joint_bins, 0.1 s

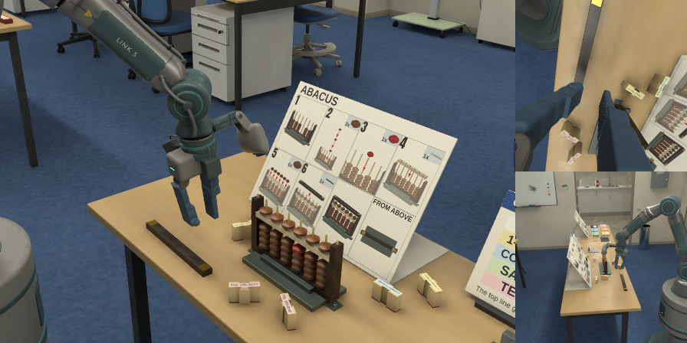R joints 24 18 116 6 39 53, 485 -182 101, 13 2 -99, 98 15 13, 31. Torso joints 46. Base. Camera 54 -1127 709, 44 78 -45, 87 -49 1

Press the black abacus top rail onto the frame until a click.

123 126 139 129 118 132 87 128 128 128 128
